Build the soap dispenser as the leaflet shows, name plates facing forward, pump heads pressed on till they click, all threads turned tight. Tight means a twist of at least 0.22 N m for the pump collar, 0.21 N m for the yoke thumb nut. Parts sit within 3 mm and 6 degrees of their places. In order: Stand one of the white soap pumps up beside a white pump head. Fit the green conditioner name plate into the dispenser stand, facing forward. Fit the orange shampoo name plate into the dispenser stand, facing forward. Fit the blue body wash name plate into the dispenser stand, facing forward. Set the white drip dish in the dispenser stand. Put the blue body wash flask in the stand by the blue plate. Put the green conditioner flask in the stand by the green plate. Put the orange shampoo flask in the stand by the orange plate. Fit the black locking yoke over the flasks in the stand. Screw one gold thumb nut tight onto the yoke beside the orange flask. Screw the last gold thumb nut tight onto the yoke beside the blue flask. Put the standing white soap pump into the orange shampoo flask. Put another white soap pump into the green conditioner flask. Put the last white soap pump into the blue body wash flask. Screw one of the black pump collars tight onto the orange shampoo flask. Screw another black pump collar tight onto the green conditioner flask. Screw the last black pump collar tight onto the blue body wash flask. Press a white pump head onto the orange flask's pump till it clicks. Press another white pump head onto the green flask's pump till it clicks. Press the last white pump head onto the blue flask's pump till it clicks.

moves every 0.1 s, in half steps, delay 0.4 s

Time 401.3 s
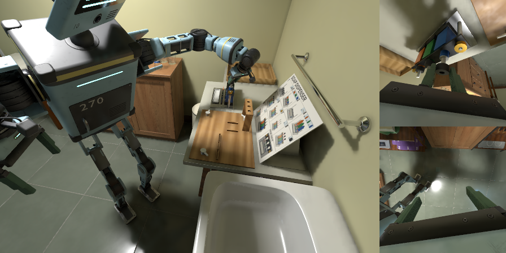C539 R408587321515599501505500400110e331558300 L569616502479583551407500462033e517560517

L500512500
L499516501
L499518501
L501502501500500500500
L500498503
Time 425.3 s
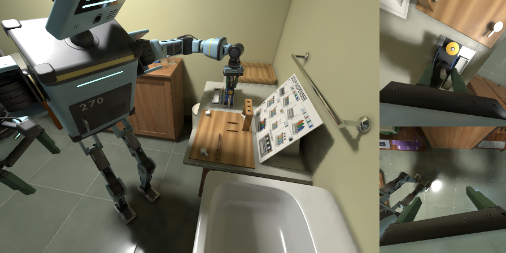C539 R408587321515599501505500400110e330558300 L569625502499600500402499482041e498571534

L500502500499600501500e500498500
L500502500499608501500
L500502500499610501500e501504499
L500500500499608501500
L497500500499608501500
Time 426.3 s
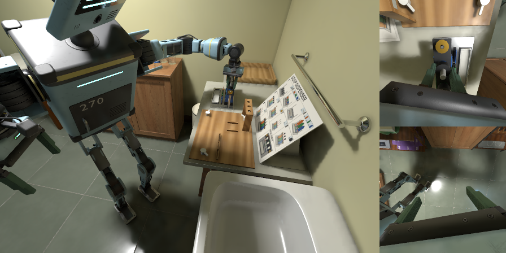C539 R408587321515599501505500400110e331558300 L569626502500600500423500563033e498571535

L499500501500578500500
L499500501500552500500
L499500501501538501500
L499500501501536501500
L500500503501536501500
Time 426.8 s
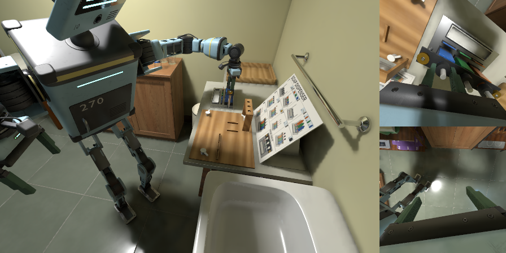C539 R408586321515599501505500400110e331558300 L569626502500600500509500600033e498571535

L500500503500540500500
L500500503500566500500e500502500
L500502503500592500500
L499502504499604501500e500502500
L499500504500608503500
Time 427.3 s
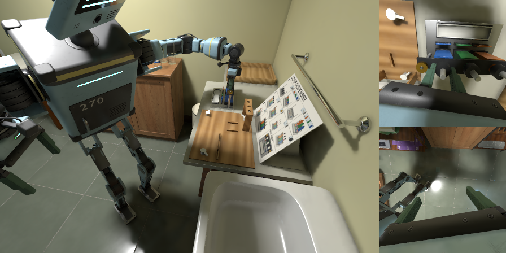C539 R408587321515599501505500400110e330558300 L569626502499600500546500589033e498570535

L499502504501608501500
L502502504500608500500e501502499
L502502504499608501500
L502500504500608500500
L500500506500608500500e500502500
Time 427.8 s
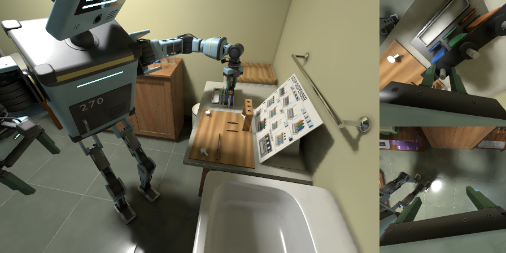C539 R408587321515599501505500400110e331558300 L568626502499600500598501520033e498569535

L502500504500606500500
L502500504500608500500
L502500504500608500500e500498500
L502500504500608500500
L502500504500600500500
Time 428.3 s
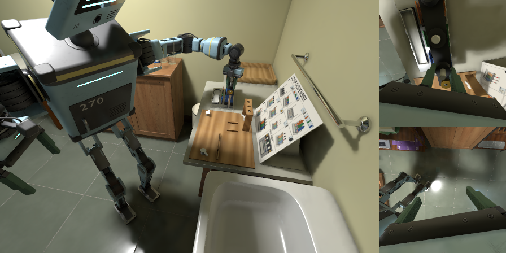C539 R408587321515599501505500400110e331558300 L568626502499600500568501427033e498570535

L503500503500562500500
Le501504499
L501500501
L501500501501500499500
hold
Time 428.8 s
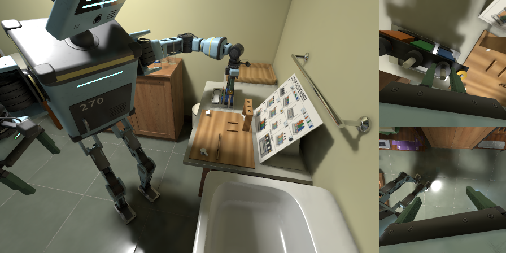C539 R408587321515599501505500400110e331558300 L568626502499600500480500402033e498569535

hold
L500500503500458500508
L500500503500416500500
L500500500501400499500e501502499
L501500499501400499500
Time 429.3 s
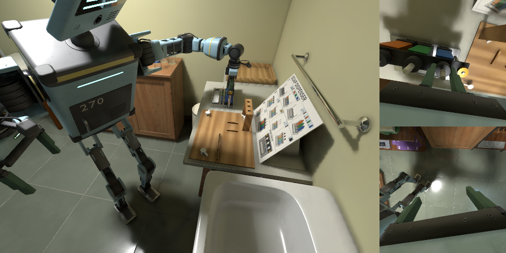C539 R408586321515599501505500400110e331558300 L568626502499600500476500403033e498569535

L500500500500400500500e501504499
L500500500500400500500
L500500500501400499500
L500500500500400500500e501504499
L500500500500402500500
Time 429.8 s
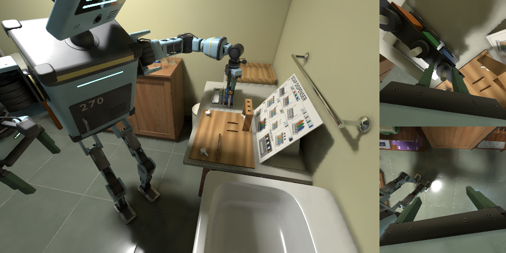C539 R408587321515599501505500400110e331558300 L569626502499600500551501414041e498569535

L500500500500402500500
L499500499501400501500e501502499
L500500500501400501500
L500500500501400499500
L500500500501400499500e496506502
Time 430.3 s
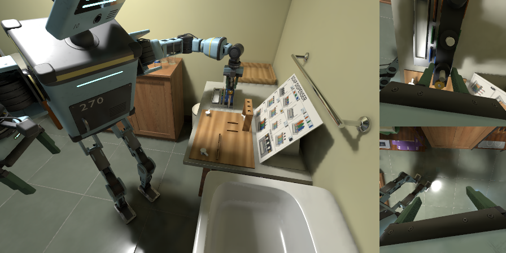C539 R408587321515599501505500400110e331558300 L569626503499600500600501491041e498569535

L500500500500400500500
L500500500500400500500
L500500500501402499500e500500500
L500500500501414499489
L500500500500484500500
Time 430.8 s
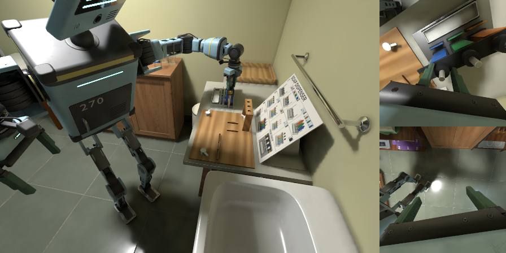C539 R408587321515599501505500400110e331558300 L568626502499600501566500575041e498570535

L500500500499558501500e501502499
L501500501499594501500
L501500501500600500500
L501500501500600500500e501504499
L500500500499596501500
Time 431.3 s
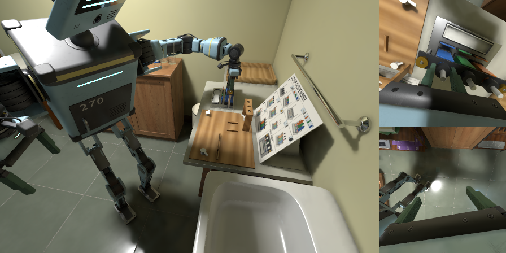C539 R408587321515599501505500400110e331558300 L568626502499600501521500598033e498570535

L499500501499572501500
L499500501500548500500
L499500501500536500500
L499500501499534501500
L499500501500532503500
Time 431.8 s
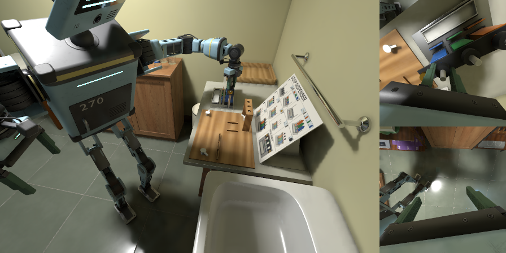C539 R408587321515599501505500400110e331558300 L569626502499600501589500545033e498570535

L499500501501536501500
L499500501501560501500e501504499
L499500501499582501500
L499500501499570501500
L499500501501546501500
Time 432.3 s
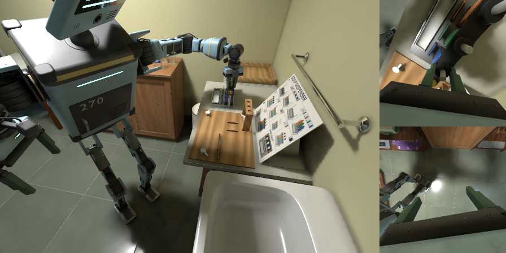C539 R408587321515599501505500400110e331558300 L569626502499600500599500512033e498569535

L499500501501536501500
L499500501501534501500
L499500501500532503500
L499500501500536503500e503504497
L499500501501560501500
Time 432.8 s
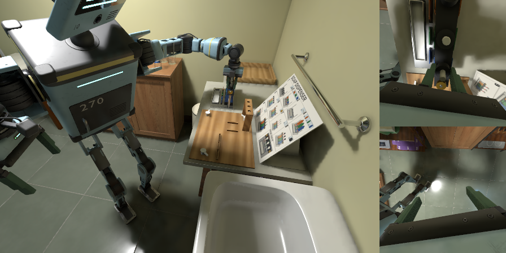C539 R408587321515599501505500400110e331558300 L569626502500600500590500457033e498569535

L499502501501586501500
L500500500500492500500e500498500
Le500502500
hold
L500500500500500500500
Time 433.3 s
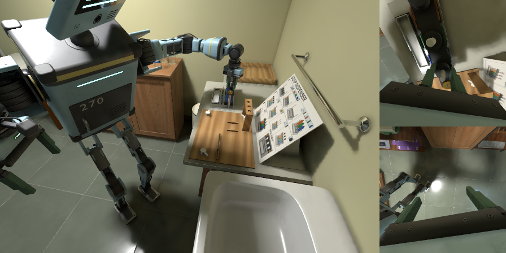C539 R408587321515599501505500400110e331558300 L569626502500600500563501422034e498569535

hold
L500500500500500500490
hold
hold
L500500500500506500500
L500500500500512500500
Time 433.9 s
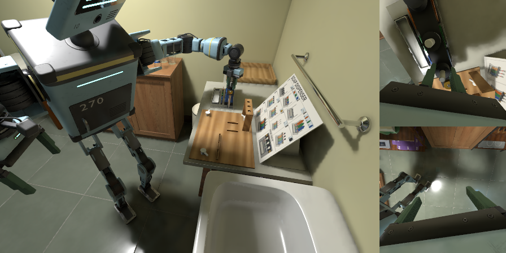C539 R408587321515599501505500400110e331558300 L569626502500600500572500430033e498569535

L500500500500514500500
L500500500500514500500
L500500500500510500500
hold
hold
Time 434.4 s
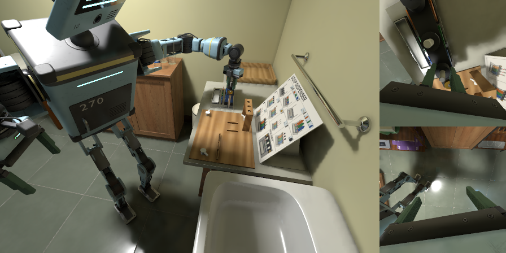C539 R408587321515599501505500400110e331558300 L569626502499600500568500426032e498569535

L500500500500510500500
L500500500500520500500
L500500500500524500500
L500500500500522500500
L500500500500514500500
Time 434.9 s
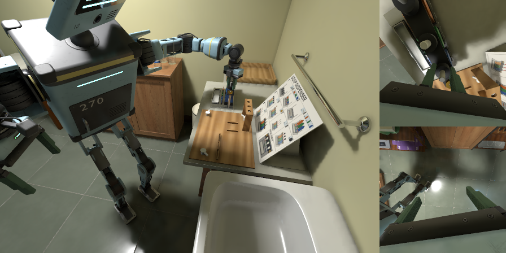C539 R408587321515599501505500400110e331558300 L569626502500600500563500422032e498569535

hold
L500500500500504500500
hold
hold
L499500501500502500510
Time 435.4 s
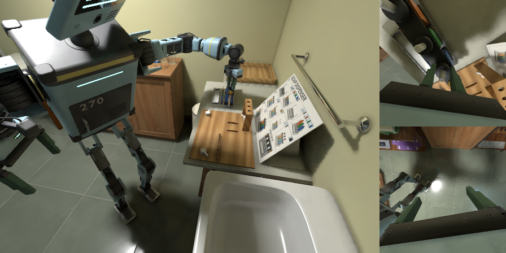C539 R408587321515599501505500400110e331558300 L569626502500600500550500413032e498569535

hold
hold
hold
L500498500
L500496500
L500482500e501506499
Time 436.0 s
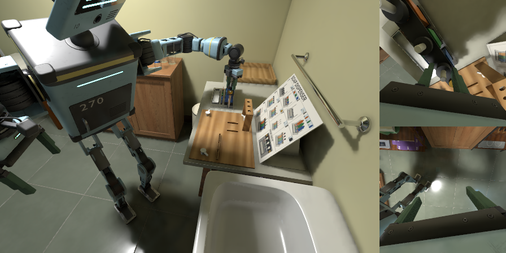C539 R408587321515599501505500400110e331558300 L569626502500600500549501413042e498569535

L501462499e501506499
L494450492
L483448483500498500500
L463468470500496500500
L442502450500494500500
L429530438500492500503e476516513
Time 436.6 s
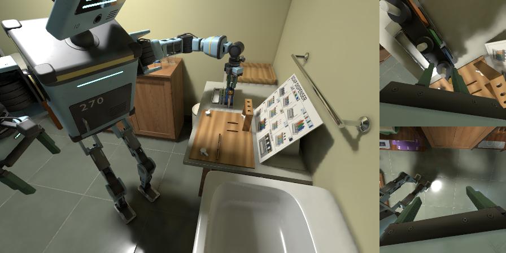C539 R408587321515599501505500400110e331558300 L569621502500600500549500413042e498569535

L421542433499490501500e478516512
L419548431497490500500e480512509
L418552430499492501500e489506506
L426554435499492501500e499500501
L437560448499494501500e504496498
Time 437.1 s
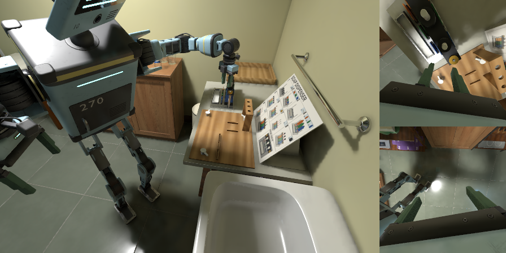C539 R408587321515599501505500400110e331558300 L555619490500600501553500415045e493572538

L451560459e508494497
L465560473e511496494
L480546483e511502491
L490526490e507500496
L496512496
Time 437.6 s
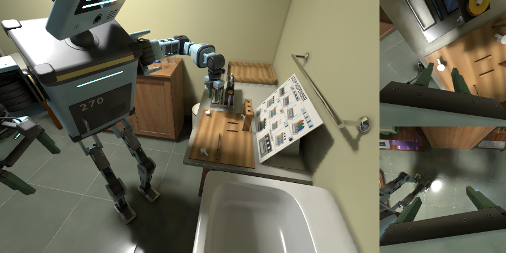C539 R408587321515599501505500400110e331558300 L535634474500600500559500419045e492572538

L499504499
hold
hold
L500500500500498500500
hold
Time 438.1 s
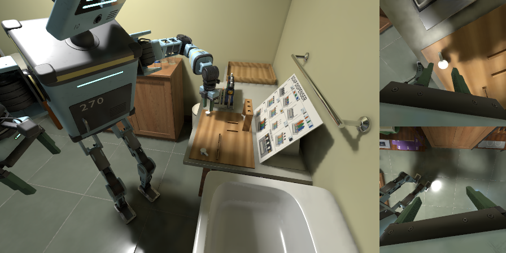C539 R408587321515599501505500400110e331558300 L531643470500600500559500419045e494572537

hold
L500504500
L500512500e507492496
L500526500e513480495
L500536500501500499500e521480487
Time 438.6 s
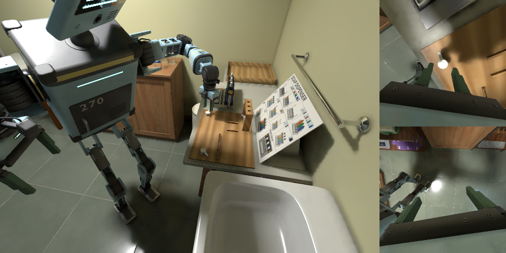C539 R408587321515599501505500400110e331558300 L531643470500600500560500420045e494572537

R500500500 L499536501e520484488
L500528500
L500518500
L500508500
L500504500
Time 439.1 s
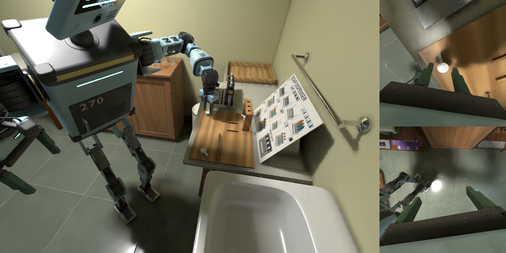C539 R408587321515599501505500400110e331558300 L531650470501600501560500420045e498568535

hold
hold
L499500501500500500472
hold
L500500500
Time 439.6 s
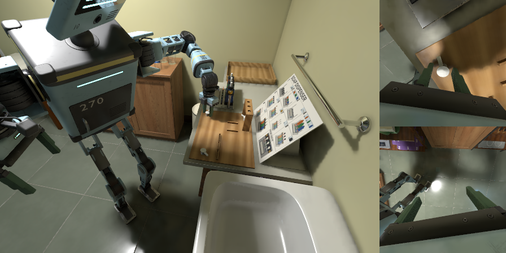C539 R408586321515599501505500400110e331558300 L531653470501600501560500420045e499567534

hold
hold
hold
L500496500
L501490501
